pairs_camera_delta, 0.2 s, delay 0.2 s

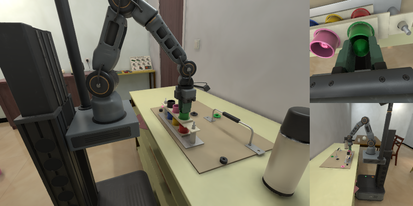R 140 26 656, 4 93 38, 31 35 -89, 28. Base. Camera 1181, -4 -93 -37

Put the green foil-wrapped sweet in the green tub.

position x=-1 y=+0 z=+1 rotation rx=+0.0 ry=+0.0 rz=+0.0 grip=+15
